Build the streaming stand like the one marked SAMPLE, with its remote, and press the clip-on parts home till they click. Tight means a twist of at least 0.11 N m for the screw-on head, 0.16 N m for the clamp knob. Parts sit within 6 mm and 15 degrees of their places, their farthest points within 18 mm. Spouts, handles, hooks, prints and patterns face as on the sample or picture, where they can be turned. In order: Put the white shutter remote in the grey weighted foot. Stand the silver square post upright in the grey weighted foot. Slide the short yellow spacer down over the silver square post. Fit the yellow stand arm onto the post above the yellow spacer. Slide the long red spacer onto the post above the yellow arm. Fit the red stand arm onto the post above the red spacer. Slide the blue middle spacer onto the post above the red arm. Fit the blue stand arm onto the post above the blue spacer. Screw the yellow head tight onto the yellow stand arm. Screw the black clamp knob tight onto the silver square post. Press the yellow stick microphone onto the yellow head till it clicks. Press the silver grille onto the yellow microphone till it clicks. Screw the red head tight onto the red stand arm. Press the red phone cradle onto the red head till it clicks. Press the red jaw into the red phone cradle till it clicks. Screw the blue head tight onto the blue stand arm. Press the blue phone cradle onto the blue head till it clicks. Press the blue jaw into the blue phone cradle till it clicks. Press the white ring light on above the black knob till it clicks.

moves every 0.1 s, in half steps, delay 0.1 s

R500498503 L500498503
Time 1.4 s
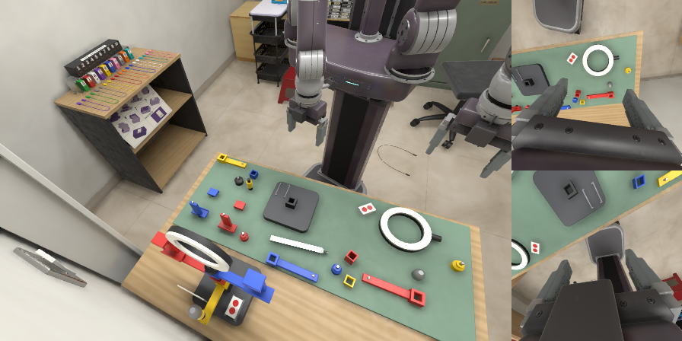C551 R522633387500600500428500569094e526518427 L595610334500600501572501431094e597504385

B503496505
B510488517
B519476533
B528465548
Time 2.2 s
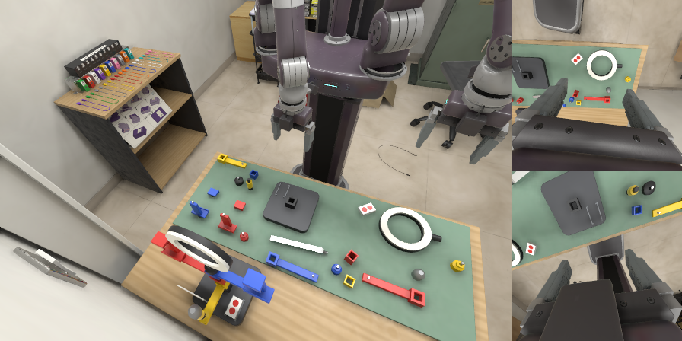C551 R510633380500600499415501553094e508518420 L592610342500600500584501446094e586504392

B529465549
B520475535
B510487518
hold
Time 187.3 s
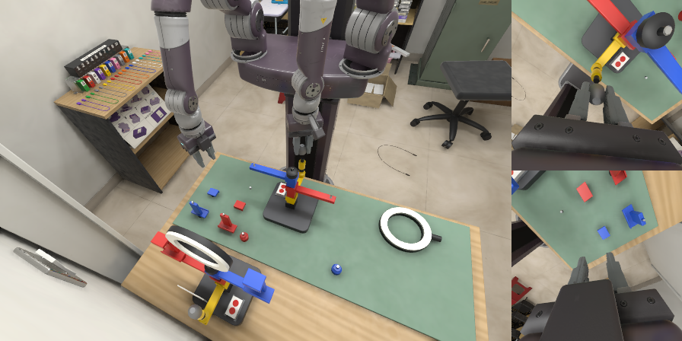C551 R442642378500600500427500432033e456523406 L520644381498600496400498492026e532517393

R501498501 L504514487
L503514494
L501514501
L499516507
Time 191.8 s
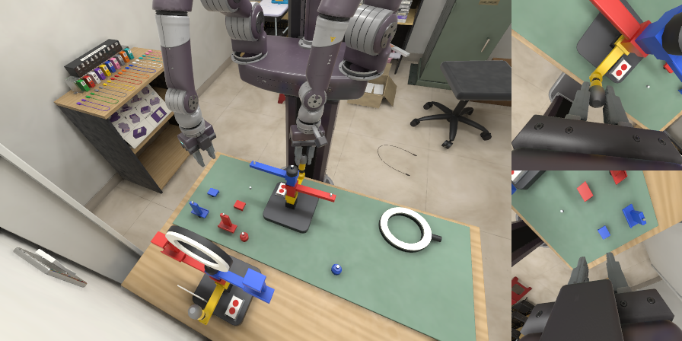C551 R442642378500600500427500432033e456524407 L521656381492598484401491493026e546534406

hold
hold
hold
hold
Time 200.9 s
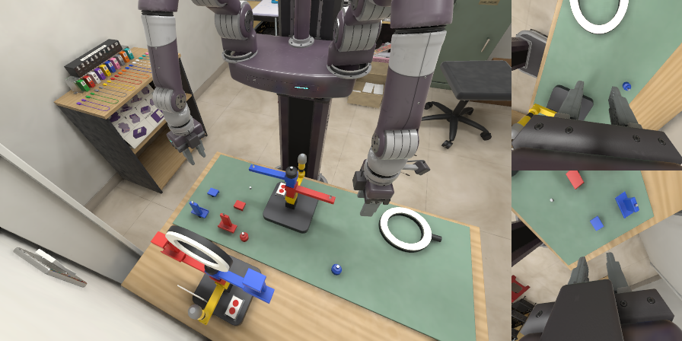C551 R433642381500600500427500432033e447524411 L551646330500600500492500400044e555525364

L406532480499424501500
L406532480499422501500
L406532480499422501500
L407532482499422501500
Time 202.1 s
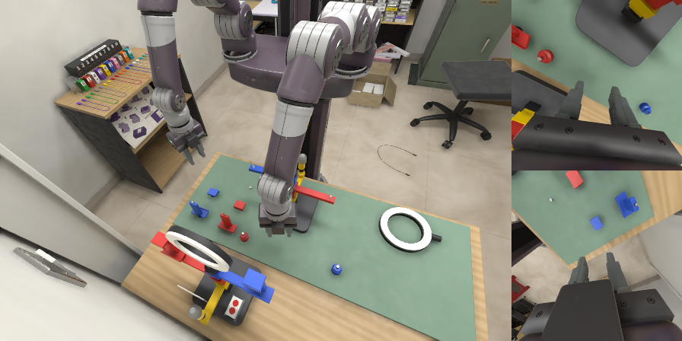C551 R433642381500600500427500432033e447524411 L495667324501600500600499502044e519552360

L410532523499422501500
L414530521499424501500
L421528520499430501500
L438520516499446504500
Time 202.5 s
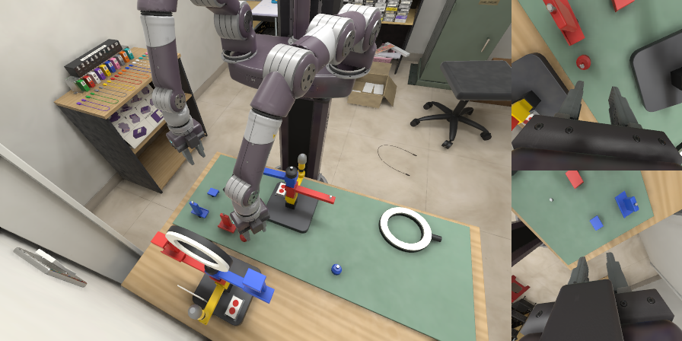C551 R433642381500600500427500432033e447524411 L479673328502600500587499549044e508564365

L457512511499462504500
L479504505499480501500
hold
hold
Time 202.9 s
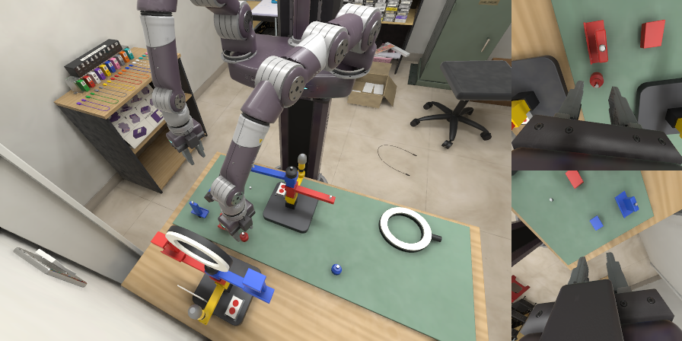C551 R433642381500600500427500432033e447524411 L469677331501600500569499572044e504571368

L503498500500500503500
hold
hold
hold
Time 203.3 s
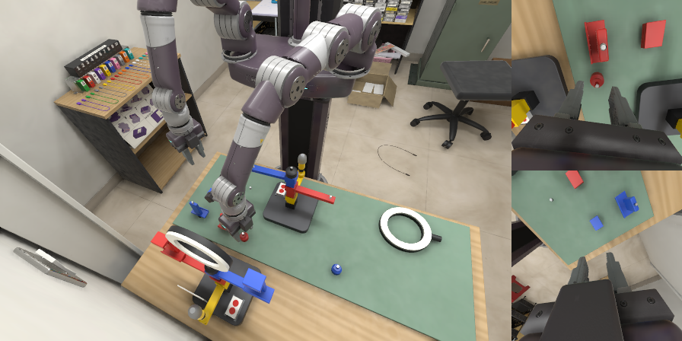C551 R433642381500600500427500432033e447524411 L469677330500600500569500572044e504571368

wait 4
L502512504
L497528506
L497538506
L500538503
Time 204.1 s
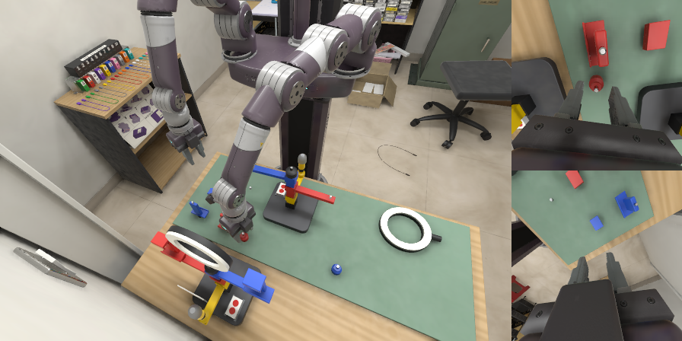C551 R433642381500600500427500432033e447524411 L469681331500600500569500572044e504574368

L501534501
L501524501
L501512501
L501504501499500501460
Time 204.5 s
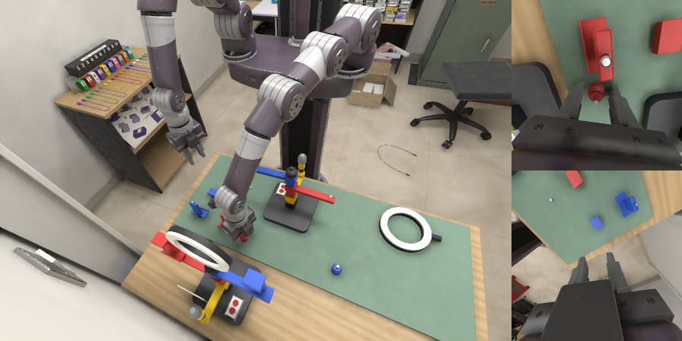C551 R433642381500600500427500432033e447524411 L469687331500600500569499572044e504582368

L500500500499500501460
L501498501500500500461
hold
L501494501
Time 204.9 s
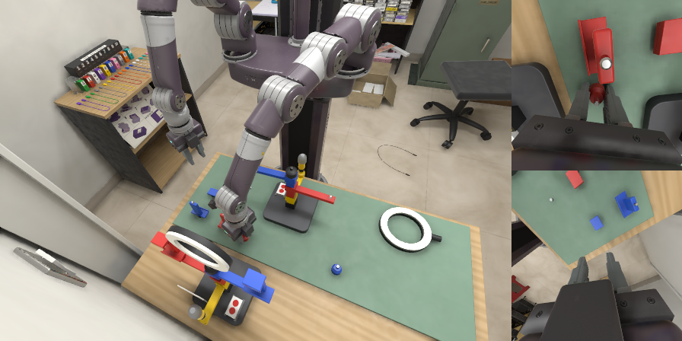C551 R433642381500600500427500432033e447524411 L469688331500600500569500572027e504582369

L501478501
L503456503
L507432504500498500500
L514418505500494500500
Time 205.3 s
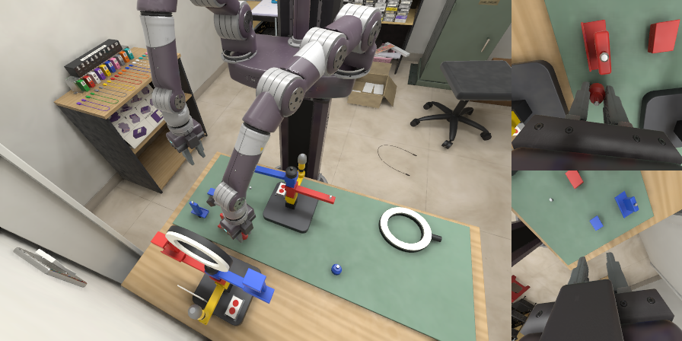C551 R433642381500600500427500432033e447524411 L469682331500600500569500572027e504578368

L531410507501482499500
L556412514503468500500
L583424520503456500500
L606442525503446500500
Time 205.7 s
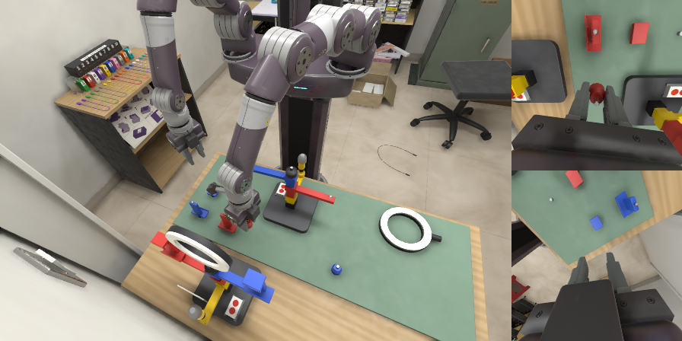C551 R433642381500600500427500432033e447524411 L476664333499600500556501583027e507557368

L617458527503442500500
L621468529503440500500
L624474529504438498500
L624476529504436498500
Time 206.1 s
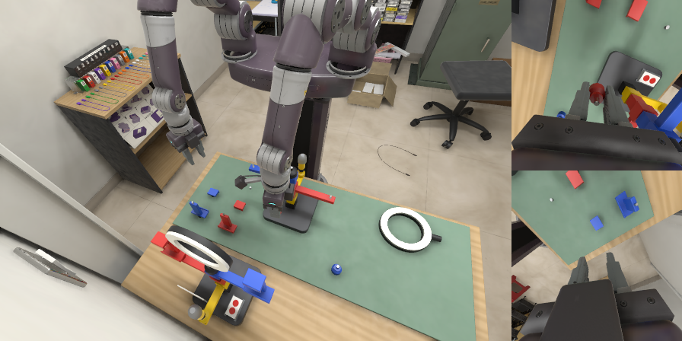C551 R433642381500600500427500432033e447524411 L500656338498600500519500598027e519539368

L624476529503434500500
Re500502500 L621476529503432500500e573456489
L617478527503434500500
L606480525503438500500
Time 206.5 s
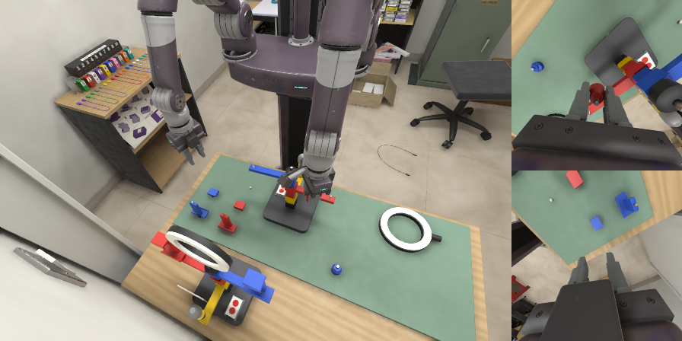C551 R433642381500600500427500432033e447524411 L524651343497600501472498596027e534529366

L583486520503450500500
L556490514501466499500
L530494509501482499500
hold
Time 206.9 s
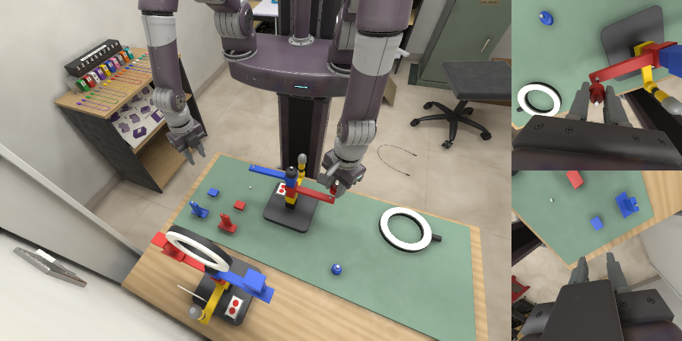C551 R433642381500600500427500432033e447524411 L539648346496600501444497583027e545524366

hold
hold
hold
Re503506506 L490496496496500502500e496502510
L480496489489500503500
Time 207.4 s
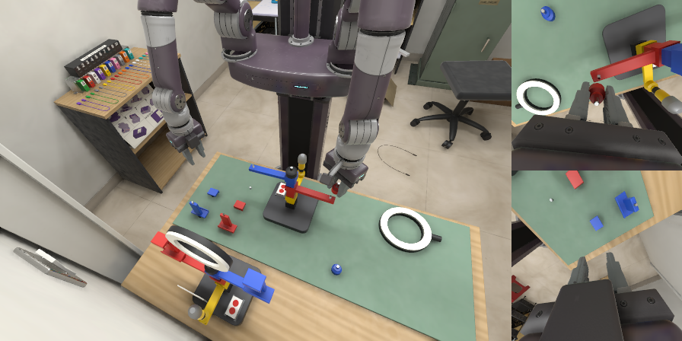C551 R433642381500600500427500432033e447524411 L540648346496600502443497582027e546523366

L478500488489500503500
L484502491492498503500
L491510497494498503500
L499514501
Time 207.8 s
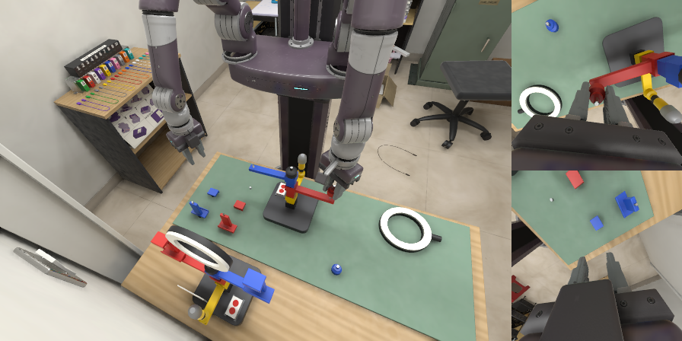C551 R433642381500600500427500432033e448524412 L536649344495600495442501582027e545524368

L503516506
L504514507
L502508504
L499504501
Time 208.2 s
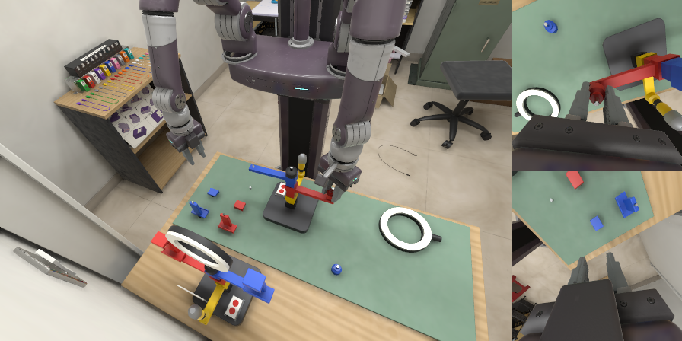C551 R433642381500600500427500432033e448524412 L536652344494600494442501582027e544527367

hold
hold
hold
L501502501
L501504501500506500500
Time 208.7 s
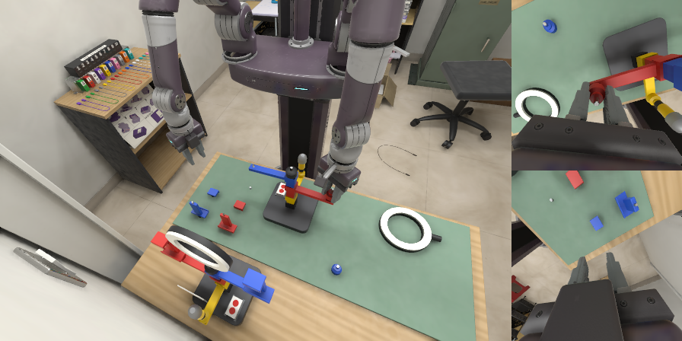C551 R433642381500600500427500432033e448524412 L536653344494600494442502582027e544527367

L500504503499538499500
L500500503496572496500
L501498501493596493500
L501498501493610493500
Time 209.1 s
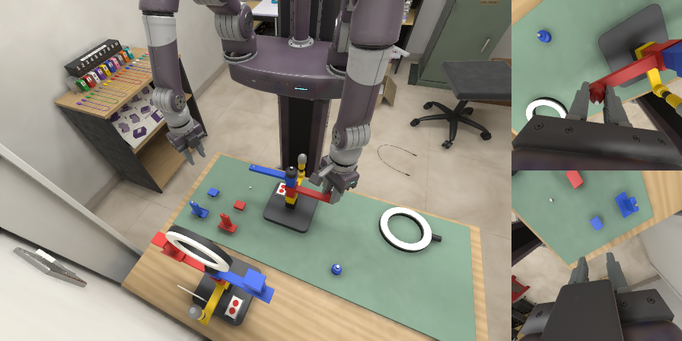C551 R433642381500600500427500432033e448524412 L536654344494600494465503594027e544529367

L501498501493614493500
L501498501490616493500
L500498500490616493500
L500498500490616493500
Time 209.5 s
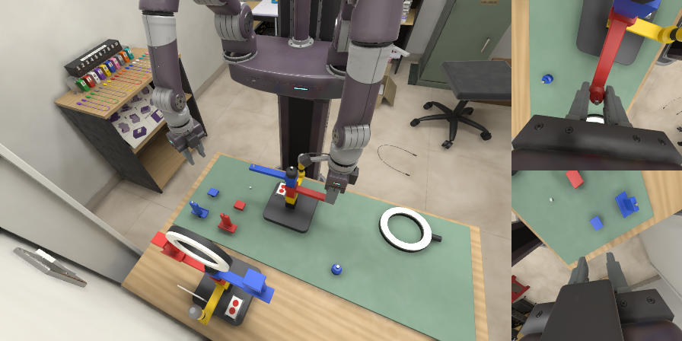C551 R433642381500600500427500432033e448524412 L536653344494600495543507590027e545529370

L501498499490616493500
L500498500490616493500
L500498500491616495500
L500496500491616495500
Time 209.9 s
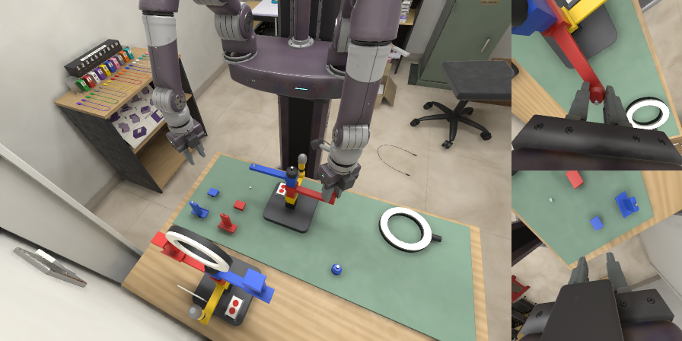C551 R433642381500600500427500432033e448524412 L536654344494600495596507527027e546531372

L499496499491616495500
L497496500491616495500
L499496501493616496500
L500498503494616495500
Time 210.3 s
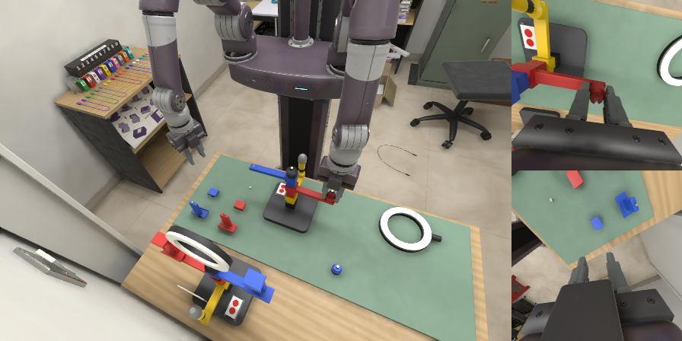C551 R433642381500600500427500432033e448524412 L536654344494600494585502447027e546532375

L501498501493616493500
L500498503491616492500
Re499502499 L501498501490616493500e502508516
L501500501490616493500
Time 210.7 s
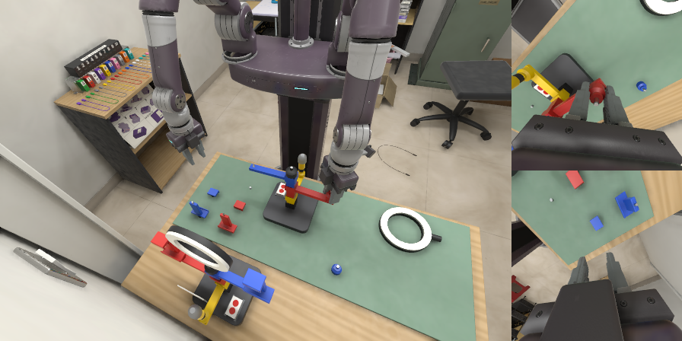C551 R433642381500600500427500432033e448524412 L536654344494600495518496402027e547533377

L500500500490616493500
L500498500490616493500
L500498500490616493500
L500498500489614495500
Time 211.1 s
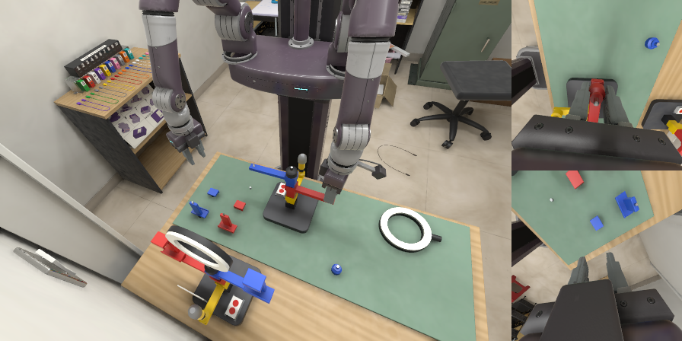C551 R433642381500600500427500432033e448524412 L536654344494600496439493421027e547534379

L500498500490606496500
L499496501491592497500
L499494501494556500500
L499490501496522502500
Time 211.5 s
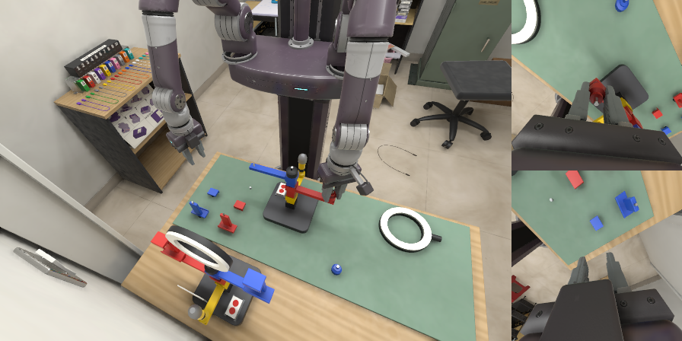C551 R433642381500600500427500432033e448524412 L536654344495600495401494485027e547535380

L499486501
L499486501
hold
hold
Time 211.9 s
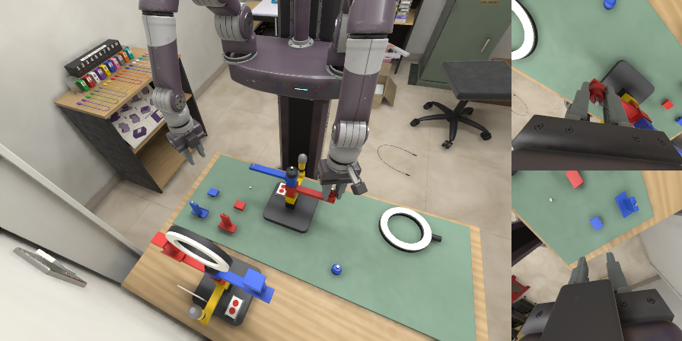C551 R433642381500600500427500432033e448524412 L536653344495600494400495495027e547534382

L500494500
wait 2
L499500501
L499504501502494504512
L500504503504464504500
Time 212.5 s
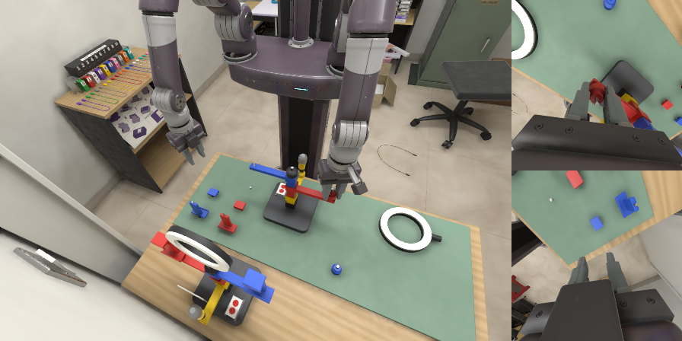C551 R433642381500600500427500432033e448524412 L536653344495600494400495494027e548534381

L500502503506430505500
L500500503504402507500
L500498503504390507500
L500498503507386507500
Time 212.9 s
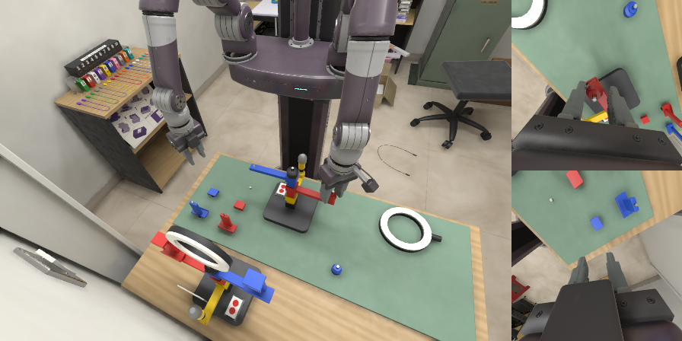C551 R433642381500600500427500432033e448524412 L536653344494600495412492452039e548534380

L500498503507384507500
L500500503507384507500
L501498501506384508500
L501498501506384508500
